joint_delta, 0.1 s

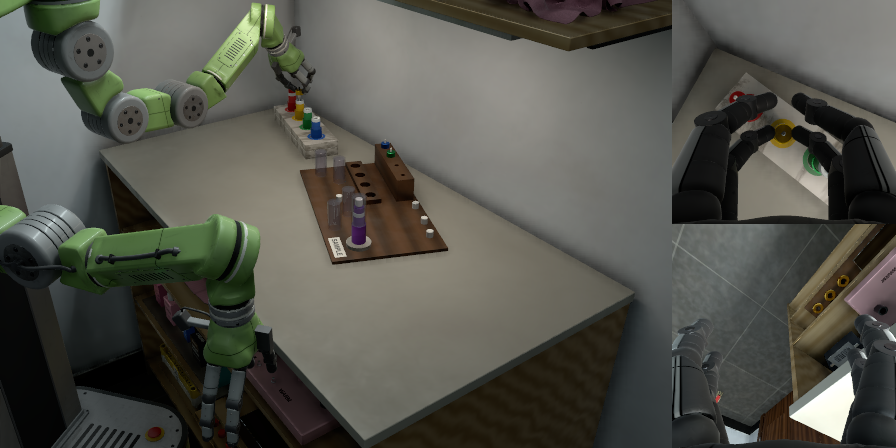R joints 4 9 71 28 127 138 33, 580 -235 840, 0 0 -100, 0 100 0, 126, tips 18 -74 147, 18 74 147, -18 74 147, -18 -74 147. L joints 68 22 47 52 146 102 -118, 318 818 936, 18 57 -80, 95 -30 0, 12, tips 18 14 147, 18 -14 146, -18 -16 147, -18 16 147. Torso joints 606. Base. Camera 920 -890 1556, -25 83 -51, 96 28 -1

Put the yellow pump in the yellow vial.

L500489489507510479510501t500500500i500500500m500515494r500486494 B500500500
